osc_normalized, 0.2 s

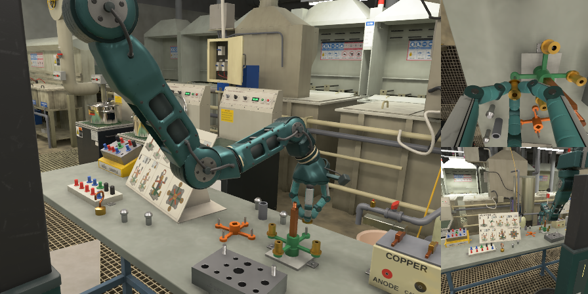R 564 -143 96, -1 0 -100, -86 51 1, 13, tips 0 -15 151, 13 8 151, -13 7 151. Base. Camera -225 -583 491, 70 68 -24, 70 -71 1

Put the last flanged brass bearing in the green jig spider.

[0.003, -0.002, -0.028, -0.008, -0.011, -0.001, 1.00, 0.000, 0.000, 0.000, 0.000, 0.000, 0.000, 0.000, 0.000, 0.000, 0.000, 0.000, 0.000]
